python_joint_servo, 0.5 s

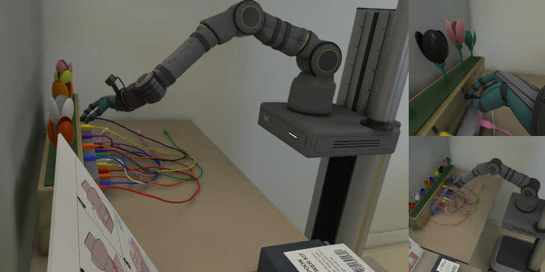R joints 6 63 12 71 80 -44 3, 704 -96 99, 76 0 -65, -1 -100 0, 0, tips 11 30 104, 22 46 104, 5 38 52. Torso joints 588. Base. Camera 740 908 413, -34 -88 -33, -94 33 10
arm.servo_j([0.107, 1.100, 0.204, 1.242, 1.389, -0.766, 0.057])
arm.gripper.move(0.000)
arm.move_thumb(0.011, 0.030, 0.104)
arm.move_index(0.022, 0.046, 0.104)
arm.move_middle(0.005, 0.038, 0.052)
torso.move(0.588)
base.move(0.000, 0.000, 0.000)

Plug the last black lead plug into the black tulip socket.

arm.servo_j([0.104, 1.124, 0.207, 1.200, 1.391, -0.759, 0.039])
arm.move_thumb(0.014, 0.048, 0.098)
arm.move_index(0.017, 0.032, 0.098)
